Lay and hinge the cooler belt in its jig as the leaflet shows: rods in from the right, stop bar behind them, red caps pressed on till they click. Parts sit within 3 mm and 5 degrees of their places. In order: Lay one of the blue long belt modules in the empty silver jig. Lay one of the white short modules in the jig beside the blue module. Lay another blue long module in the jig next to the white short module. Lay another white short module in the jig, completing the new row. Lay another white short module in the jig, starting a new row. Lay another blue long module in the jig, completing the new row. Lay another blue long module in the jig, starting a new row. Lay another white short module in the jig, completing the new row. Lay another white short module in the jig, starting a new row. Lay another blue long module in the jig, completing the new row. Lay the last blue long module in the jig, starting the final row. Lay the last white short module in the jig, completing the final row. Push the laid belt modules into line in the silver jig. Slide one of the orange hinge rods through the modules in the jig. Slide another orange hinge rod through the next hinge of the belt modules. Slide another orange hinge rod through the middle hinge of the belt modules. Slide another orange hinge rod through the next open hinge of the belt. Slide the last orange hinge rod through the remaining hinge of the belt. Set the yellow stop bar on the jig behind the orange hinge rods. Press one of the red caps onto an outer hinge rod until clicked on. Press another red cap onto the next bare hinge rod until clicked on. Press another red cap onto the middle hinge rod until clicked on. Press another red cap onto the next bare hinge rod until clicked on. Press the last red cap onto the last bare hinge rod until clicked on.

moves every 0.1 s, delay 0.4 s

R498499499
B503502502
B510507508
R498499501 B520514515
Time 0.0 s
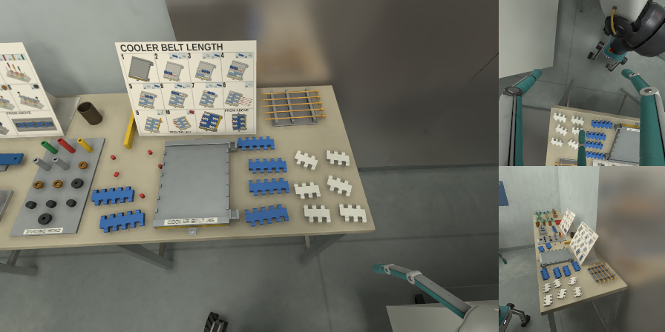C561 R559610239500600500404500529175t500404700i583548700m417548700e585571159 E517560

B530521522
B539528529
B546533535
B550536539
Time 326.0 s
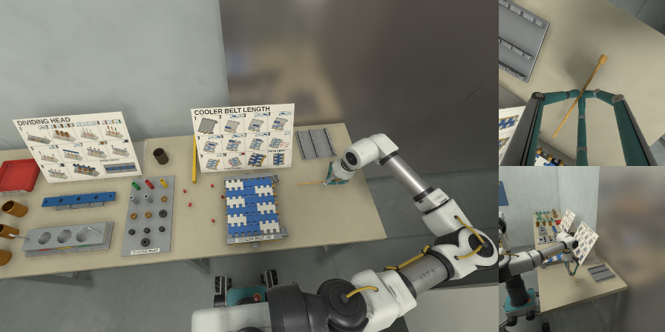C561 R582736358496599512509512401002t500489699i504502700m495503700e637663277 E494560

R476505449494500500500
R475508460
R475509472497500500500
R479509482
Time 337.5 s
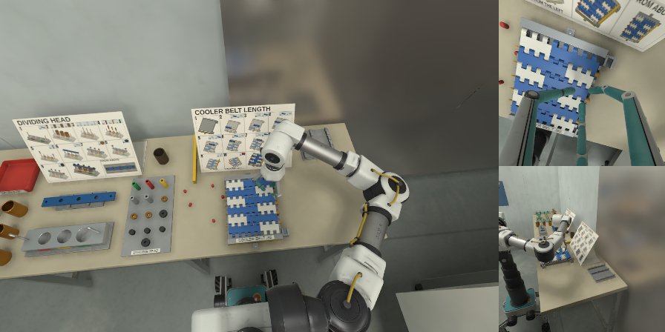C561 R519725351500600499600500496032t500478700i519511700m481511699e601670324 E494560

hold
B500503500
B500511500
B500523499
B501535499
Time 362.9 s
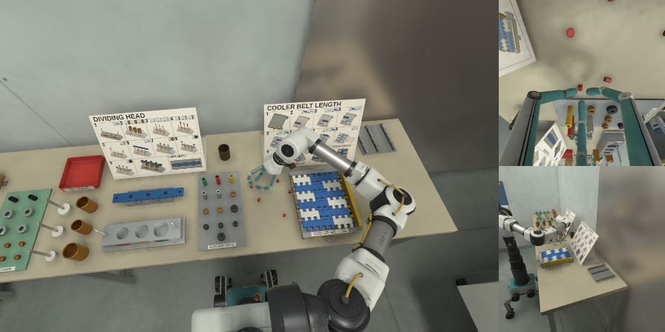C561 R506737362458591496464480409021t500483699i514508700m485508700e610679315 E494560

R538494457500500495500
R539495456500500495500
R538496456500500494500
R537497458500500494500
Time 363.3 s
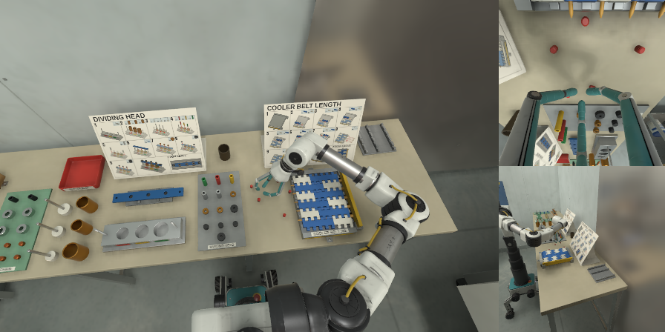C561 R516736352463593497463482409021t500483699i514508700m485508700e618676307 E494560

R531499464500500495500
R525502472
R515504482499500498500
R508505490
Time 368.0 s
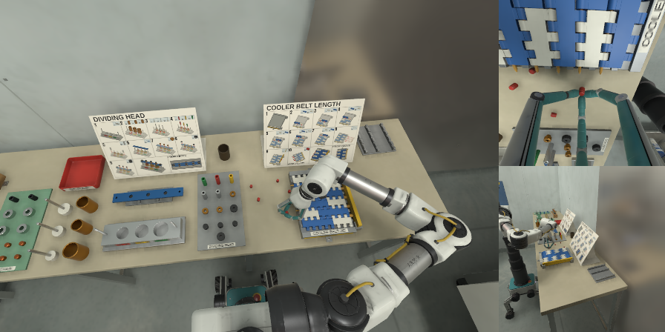C560 R535740331486599499463494407004t500488699i507506699m496502697e626671297 E494560

R493500498505497458500i493493497e406463564
R495501499504497459500e403462552
R498504499504497464500t500498501i504501501m494505502e412469537
R501507499503498470500e424477524
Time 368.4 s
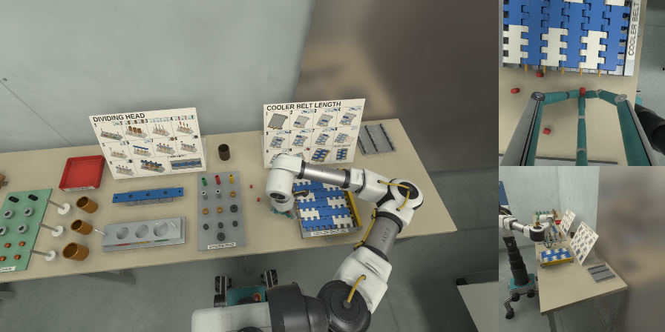C561 R536740331531595505470515406002t500490698i506506699m497501697e602668323 E494560

R503507499502499480500e451485513
R503505499t500499501
hold
hold
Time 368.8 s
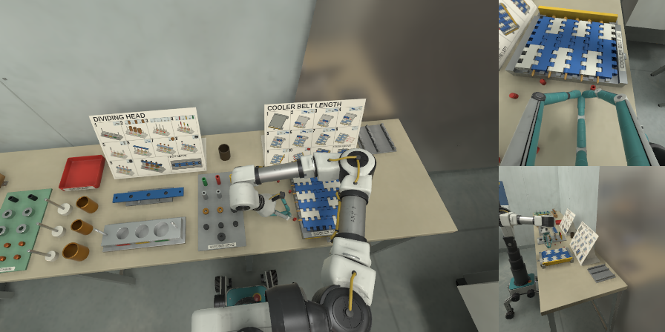C561 R539739331568573511483530406005t500490699i507505699m493504699e572657338 E494560

hold
hold
hold
hold
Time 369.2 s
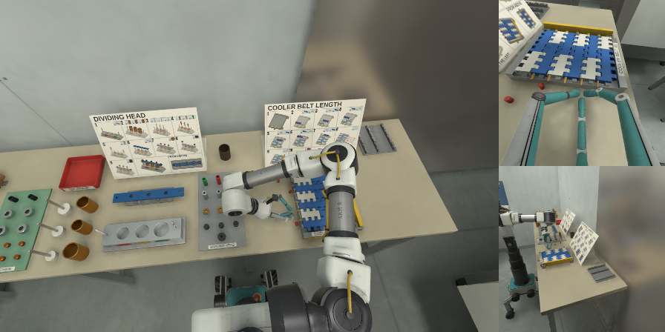C561 R541740331574566511486532406008t500489700i508505699m491505699e566655339 E494560

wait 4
R498499499e498496500
R496499499e495492501
R493498498e490491501
R489497498t500497500i503501500m497502500e488488502
R488493497t500493500i507503500m494503500e485486501
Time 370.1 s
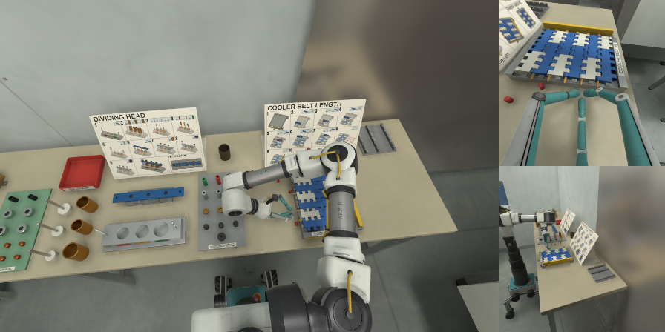C561 R540741331574567511486532406008t500489700i508505699m491505699e565655339 E494560

R488488498t500494500m495503500e488484501
R489483498e486477499
R491481498e487470499
R493482498e488471497
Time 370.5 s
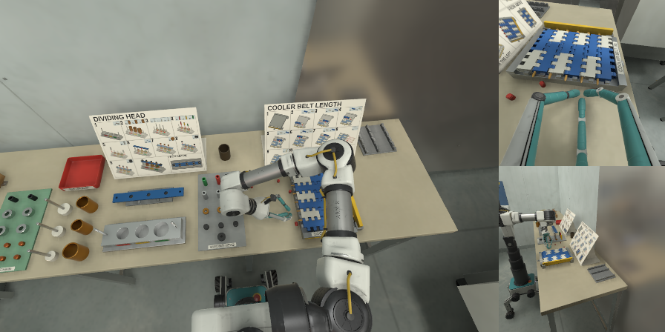C561 R538740330574566511486532406014t500486700i511506699m488507699e561651340 E494560

R495487498e491476497
R497491499e493482497
R498495499e496487498
Re498493499
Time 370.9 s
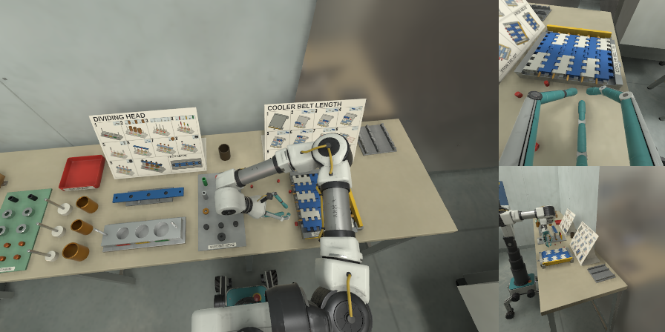C561 R535734330574566512486532406022t500483700i515508699m485508699e556642340 E494560

hold
hold
hold
hold
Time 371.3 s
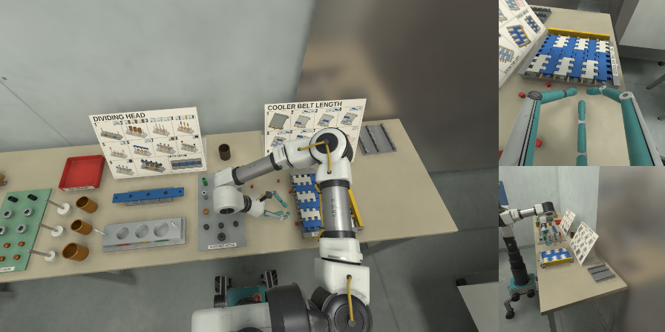C561 R534732330574566511486532406022t500483700i515508699m485508699e554637339 E494560

hold
hold
R501498498t500497500i502502500m497502500e501495499
R502498498500501501500t500492500i507504500m492504500e502491498
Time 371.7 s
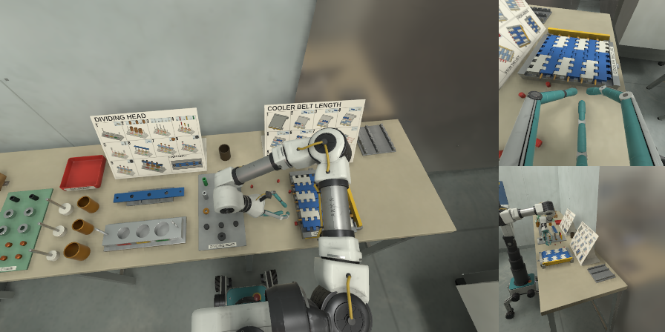C561 R534734331574567511486532406022t500483700i515508699m485508699e554639340 E494560

R505497497501501502500t500487500i512507500m488507500e506486497
R508496495501502504500t500484500i514508500m486508500e511484495
R510495494501502505500t500483500i515509500m485509500
R512495494501502506500t500483500i515509500m485509500
R513495494500502506500t500483500i516509500m485509500
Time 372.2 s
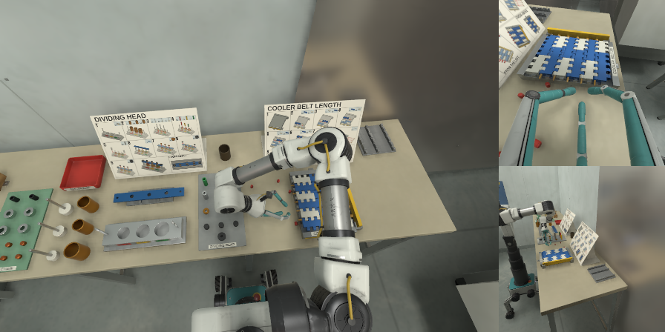C561 R535734330573567511485532406038t500474700i522512699m478512699e554636339 E494560

R513495494500503506500t500486500i513508500m487507500
R513495493500503506500
R513495493501503506500m496502500
R513494493501503506500
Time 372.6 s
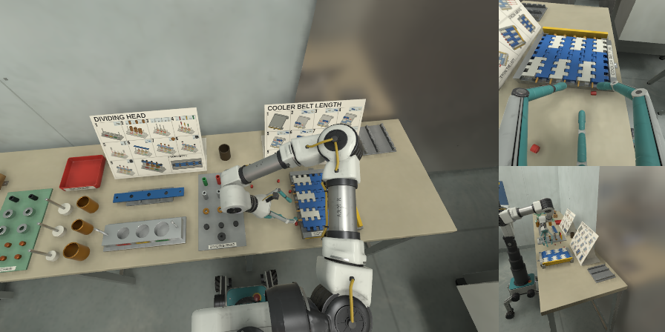C561 R539732329569572510481532407082t500452700i541524699m459524699e561631337 E494560

R513495494501503506500
R513495494500503506500
R512495494500503505500
R511495493500503505500
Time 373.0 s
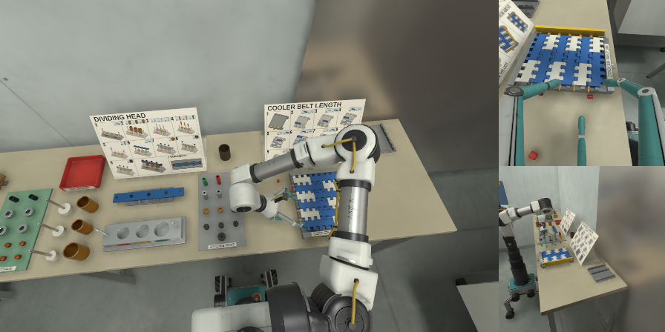C561 R543731327564576508475531408100t500444700i549528699m451528699e570629335 E494560

R510495494500502505500
R508496495500502504500
R506497496
R503498497500501501500
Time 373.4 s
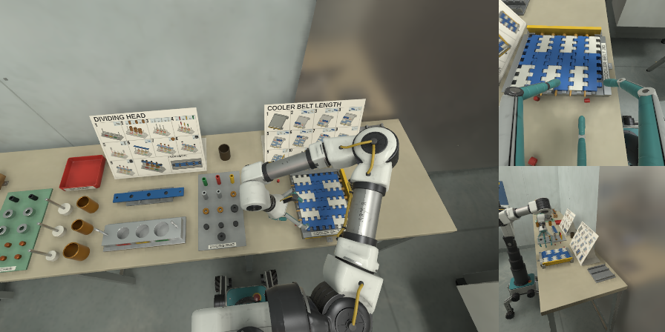C561 R547730325559580507470529409100t500444700i549528699m451528699e580628331 E494560

hold
hold
hold
R500493499500500501500
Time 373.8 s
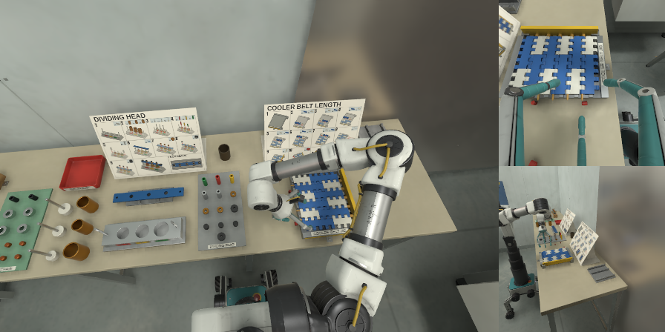C561 R549729324556583506468528410100t500444700i549528699m451528699e585627329 E494560

R502485499
R507473498500500503500
R512466497500500505500e537482473
R518468497500500507500
R522480496499500509500
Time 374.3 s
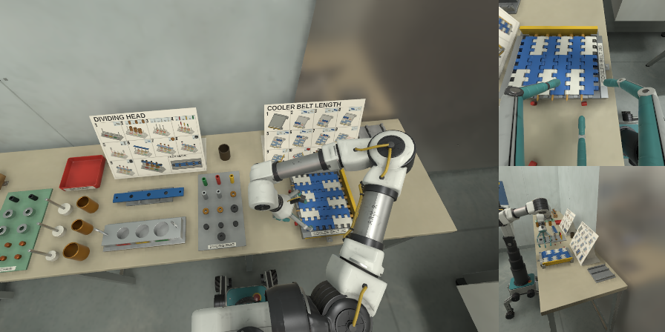C561 R549729323556583505467528410100t500444700i549528699m451528699e587626328 E494560

R522503497499500509500
R521524498499500508500
R516538498499500506500
R511543498500500505500e517525493
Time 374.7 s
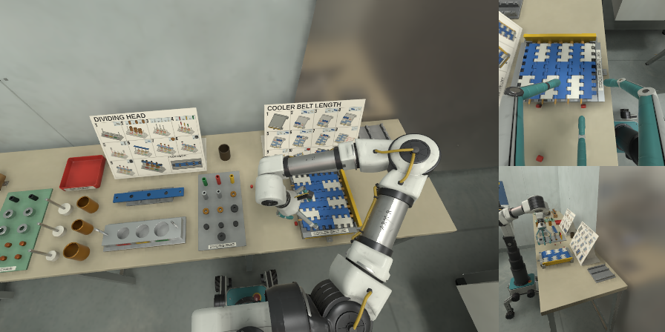C561 R553720323550586505466526410100t500444700i549528699m451528699e601622318 E494560

R505538498500500503500
R502531498
R500522498
R499516499e505516501
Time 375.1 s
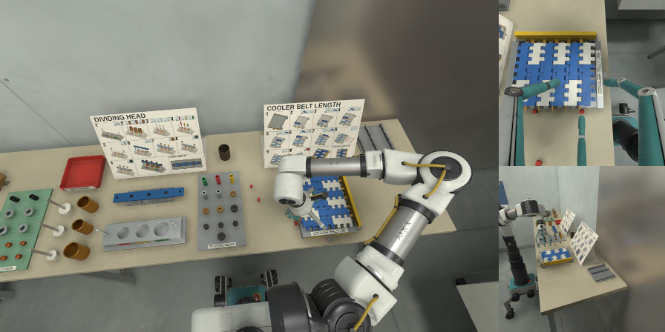C560 R559728323542591504464521409100t500444700i549528699m451528699e611630313 E494560

R499510499e506515499
R499506499e509516497
R498503498
R496502498m497503500
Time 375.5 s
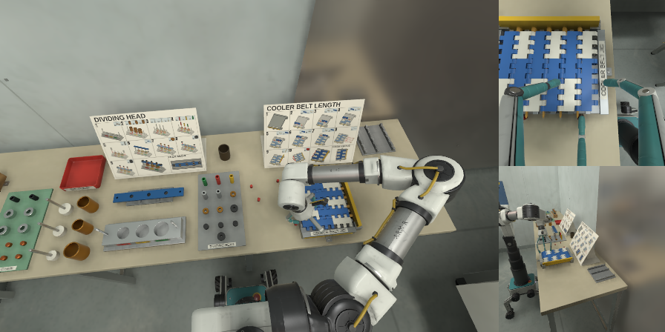C561 R560738323540591504463520409100t500444700i549528699m451528699e610635315 E494560

R494502498m495504501
R492502498m494505501
R491502497m491506501
R490503497m489507501
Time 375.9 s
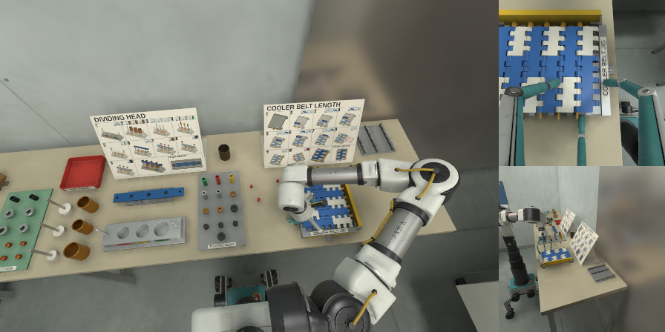C560 R560740323540592504463520409097t500444700i549528699m455525699e611638315 E494560

R489503496m487509501
R488503496m484511501
R487503496m481513501
R489504497m480513501
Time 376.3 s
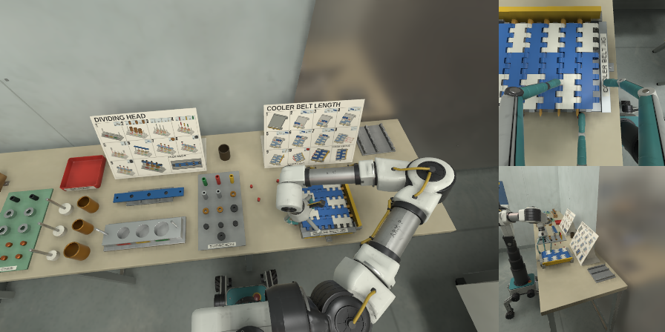C560 R558741323540592504463520409093t500444700i549528699m459523699e609639317 E494560

R490502497m478514501
R491494498m500499500
R493486497m500499500
R496479498m504497500
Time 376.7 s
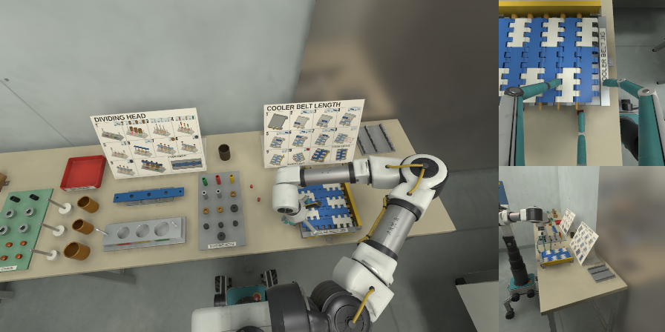C560 R554741322539592504463520409100t500444700i549528699m452528700e606639320 E494560

R498477499m506497500
R499480498m505497500
R499487498
R499492499
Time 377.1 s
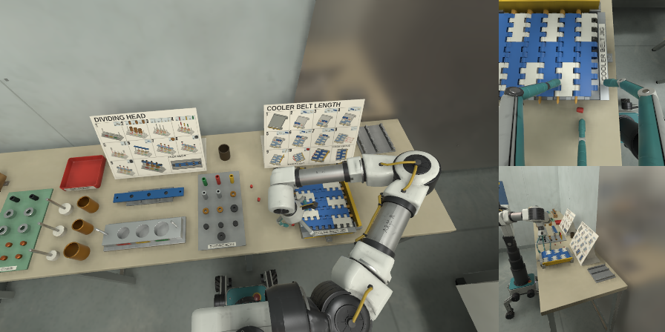C561 R552740321540592504463520409104t500444700i549528699m445532700e604638321 E494560

hold
hold
hold
R505502503500500498500
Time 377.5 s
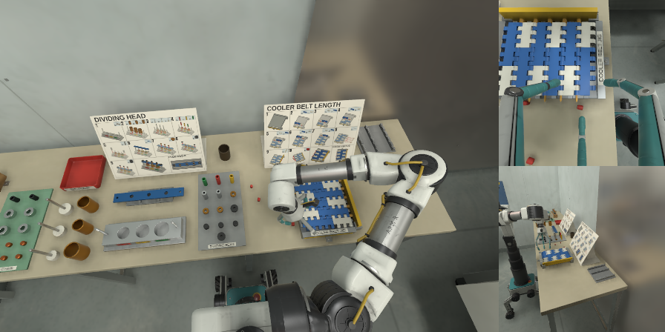C561 R552734321540592504463520409100t500444700i549528699m451529700e605635320 E494560

R511507506500500497500e505501496
R515512508501500496500
R515514508501500496500
R512514505
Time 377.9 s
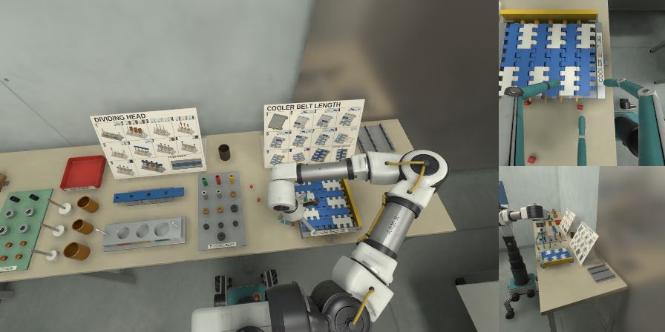C561 R552733321541591504463520409100t500444700i549528699m451529700e605635320 E494560

R508514502
R505512500
R502509499
R499505499
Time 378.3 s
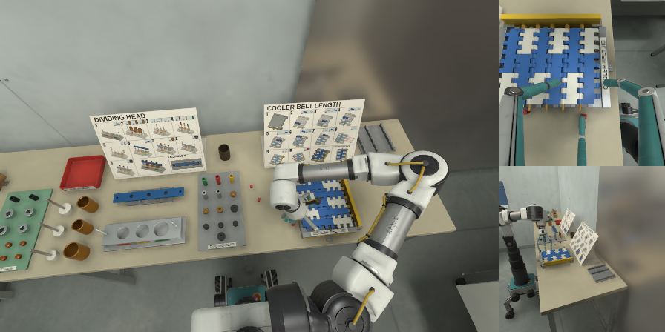C561 R558738324544590504464522409100t500444700i549528699m451528700e606636319 E494560

R496502498
R493500498
R491500497
R490499497
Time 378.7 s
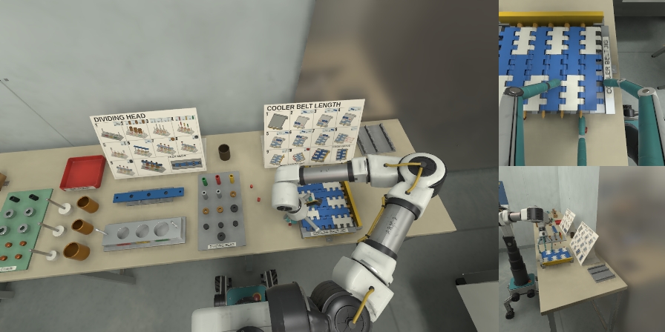C561 R559741324545589505464523409100t500444700i549528699m451528700e606638319 E494560

R489499497
R489499497m498501500
R489499497
R491496497m498501499
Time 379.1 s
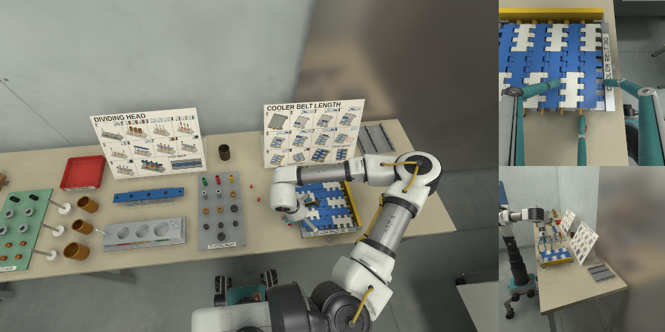C561 R557742324545589505464523409099t500444700i549528699m453527700e604639321 E494560

R493493498m497501499
R493486498m499501500
R493480498
R491478498m501500500
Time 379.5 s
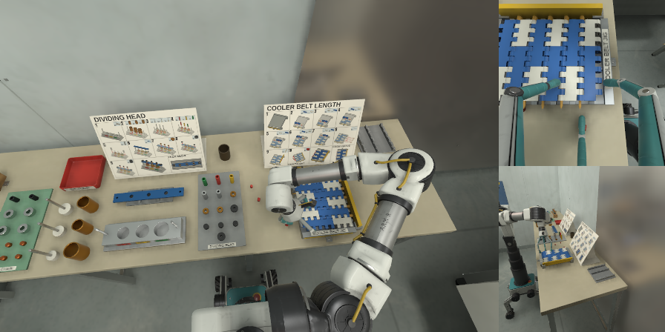C561 R554741323545589505464523409100t500444700i549528699m452528700e601639323 E494560

R491480498m501499500
R493486498
Re500494498
R498496499
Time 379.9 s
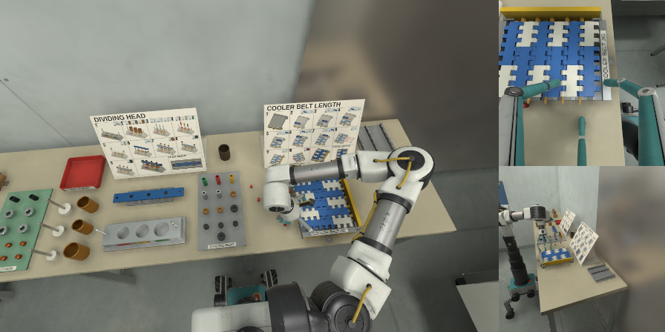C561 R552736323545589505464523409101t500444700i549528699m450529699e600636323 E494560

hold
hold
hold
B500501500
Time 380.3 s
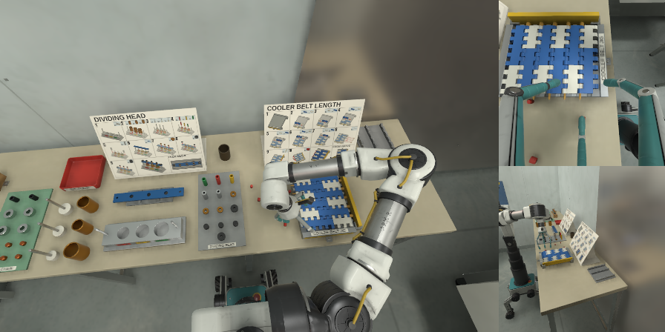C561 R550733323545589505464523409100t500444700i549528699m451528699e599634323 E494560

B497509500
B493524500
B489539500
B488546500
B489543500
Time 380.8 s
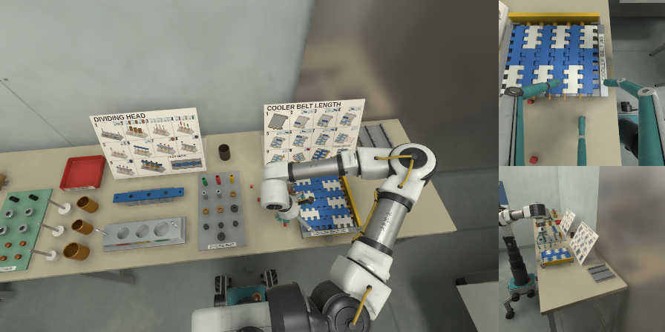C561 R550733323545589505464523409100t500444700i549528699m451528699e598633323 E494560

B492530500
R504501500500500500500
hold
hold
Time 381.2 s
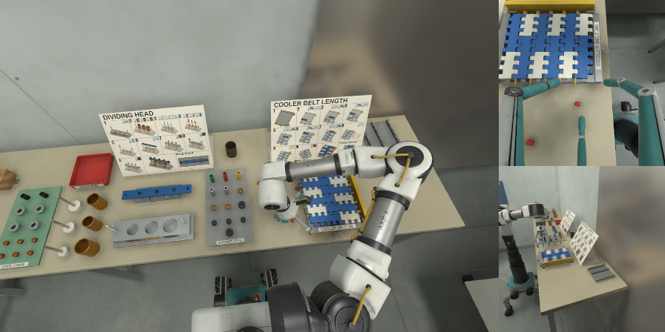C561 R547732322545589505464523409100t500444700i549528699m451528699e591633324 E494560

R508501500
hold
hold
B500500500
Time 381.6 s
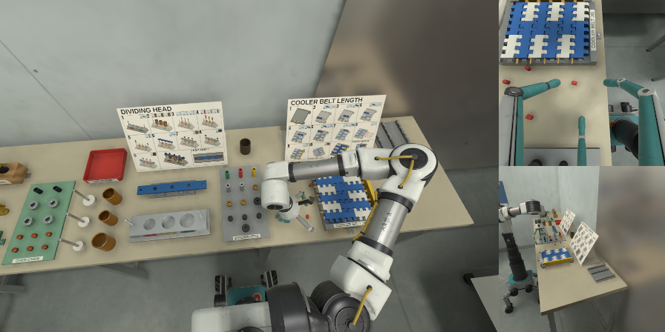C560 R553732323546589505465523409100t500444700i549528699m451528699e605634323 E494560

Re505506499
Re510518498
Re515526497
Re515531497
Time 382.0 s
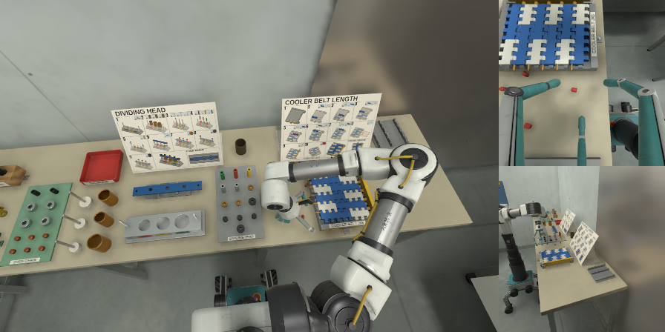C561 R550733323545589505464523409100t500444700i549528699m451528699e598633323 E494560

hold
R500498499501502500500t500505500i495497500m505497500
R500497500503505501500t500511500i490494500m510494500
R501495501505511504500t500512500i490494500m511494500e518511489
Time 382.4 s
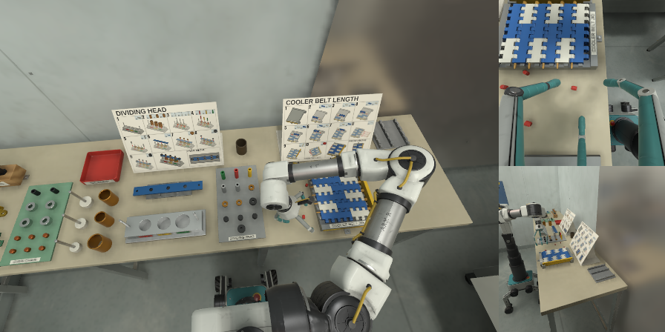C561 R550732323545589505464523409100t500444700i549528699m451528699e601640323 E494560

R502493503508518507500t500512500i490494500m511494500e524509483
R505492504510526509500t500512500i490494500m510494500
R506491506512531510500t500512500i490494500m510494500
R506491506512534511500t500513500i490494500m510494500
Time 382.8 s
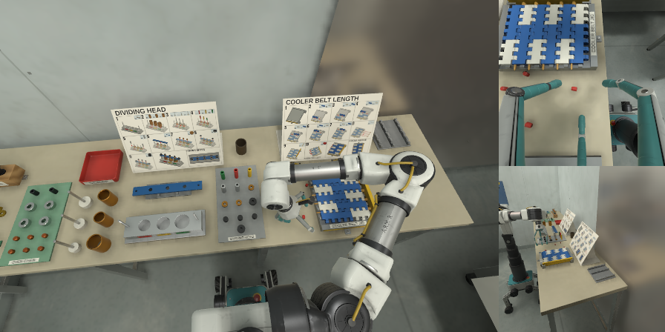C561 R550731322544589505461524411084t500452700i542524699m458524699e604642322 E494560

R505492507512536512500t500513500i490494500m510494500
R506494506511537512500t500513500i490494500m510494500
R506496506510537512500t500506500i490494500m510495500
R506498506508536511500t500504500i496498500m504498500e525505470
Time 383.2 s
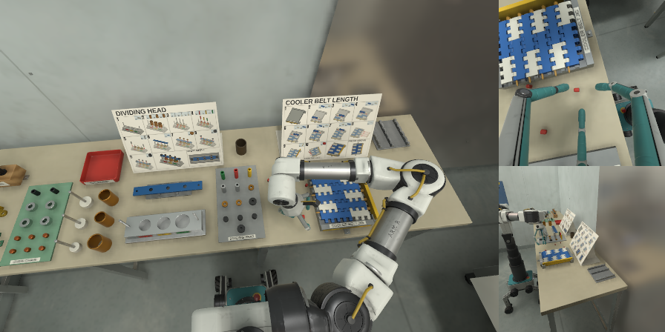C561 R551730325536593503435528429055t500467700i530517699m470517699e613646315 E494560

R505500506507536511500i496498500m503498500
R505502506506534510500t500506498i496498498m504497498
R505505505505532509500t500501500i498499500m502499500
R505508505503529509500
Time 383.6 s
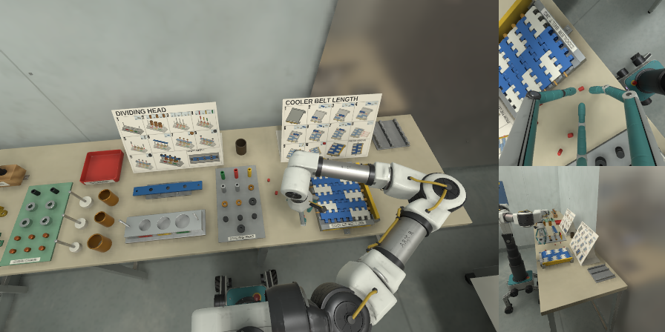C561 R553729327524597502409523466027t500481700i517510699m483510699e622648306 E494560

R504510505502527508500m499501501
R504512504502526508500t500499500
R503513504502525507500
R501512503501520506500e509516484
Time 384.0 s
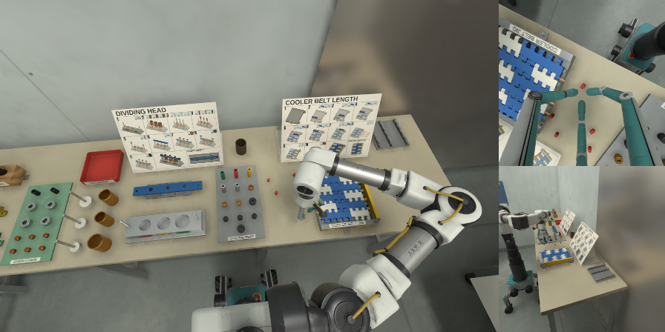C560 R554731329514599501401514505020t500484699i514509699m486508699e627650298 E494560

R498509502500513504500e505528490
R497506501500507502500e505538491
R501504500500505501500e505542488
R502504499501504501500e503542487
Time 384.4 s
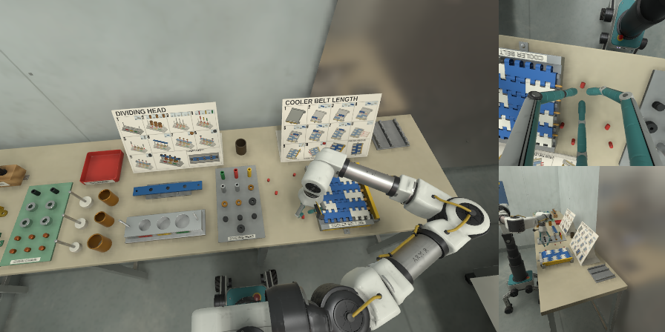C560 R555735331505600501406504534022t500483700i515509699m485509699e631653293 E494560

R501503500e500542489
R499503500501503501500e497542490
R500503500500504501500e496541489
R501505499500504501500e497531489
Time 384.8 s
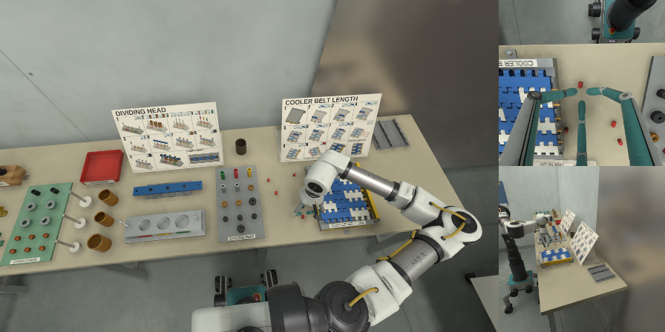C561 R554737332502600500410502543022t500482700i515509699m485509699e631666290 E494560

R502506498500503500500e499520490
hold
R499502499
hold
